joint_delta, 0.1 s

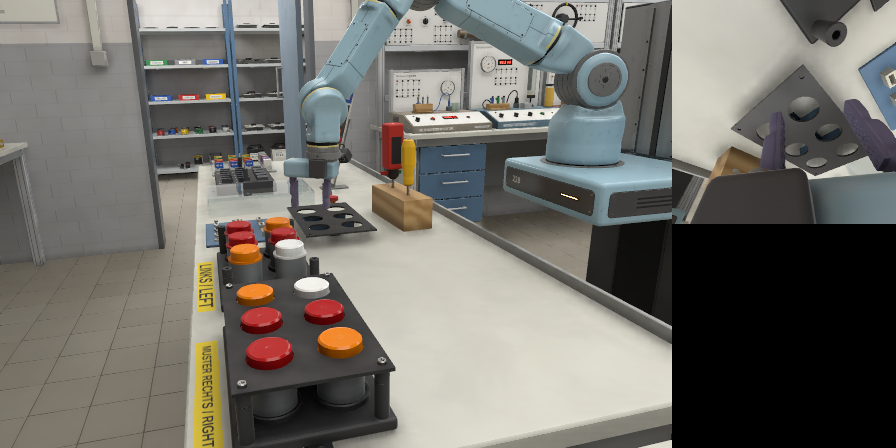R joints 13 55 17 90 -35 43 -55, 636 -23 90, 3 -1 -100, 87 -49 3, 55. Torso joints 584. Base. Camera 831 952 335, -21 -94 -28, -97 23 -3

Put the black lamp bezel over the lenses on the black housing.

R582504528540452476350500 B500500500
